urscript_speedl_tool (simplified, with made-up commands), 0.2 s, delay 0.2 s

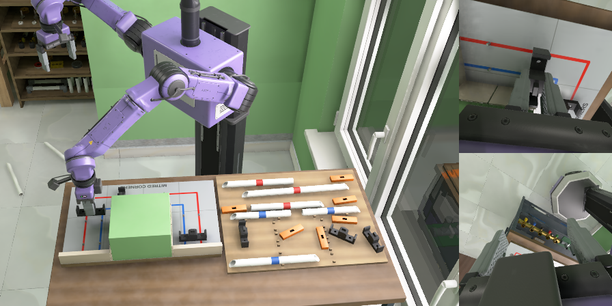R -531 1017 1489, 0 100 0, 67 0 74, 94. L -378 1261 1055, 0 100 0, -11 0 99, 21. Base. Camera 1349, 3 69 72, 100 -4 0

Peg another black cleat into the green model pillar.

right: speedl(in_tool([0.000, 0.000, 0.000, 0.00, 0.00, 0.00]), a=5)
right: rq_move(0)
left: speedl(in_tool([0.000, 0.000, 0.002, 0.00, 0.00, 0.00]), a=5)
left: rq_move(255)
set_base([0.000, 0.000, 0.00])
